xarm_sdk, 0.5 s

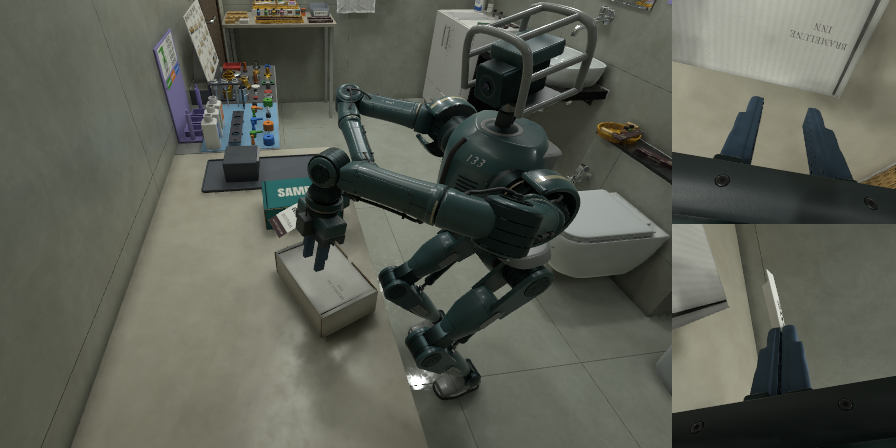R 513 0 955, 86 51 0, 0 -1 100, 0. L 547 202 971, 16 6 -98, -32 95 0, 36. Base. Camera 643 739 1525, -20 -74 -65, -97 24 2
right.set_servo_cartesian([513.0, -0.1, 955.1, 89.9, -0.5, 120.9])
right.set_gripper_position(2)
left.set_servo_cartesian([546.6, 202.2, 970.6, 179.7, 10.0, -161.6])
left.set_gripper_position(278)
base.move(0.0, 0.0, 0.0)

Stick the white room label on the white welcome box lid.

right.set_servo_cartesian([488.6, 94.5, 951.8, 89.9, -0.5, 125.4])
right.set_gripper_position(0)
left.set_servo_cartesian([558.1, 175.2, 961.7, 179.9, 10.2, -161.6])
base.move(0.1, 0.1, 0.0)
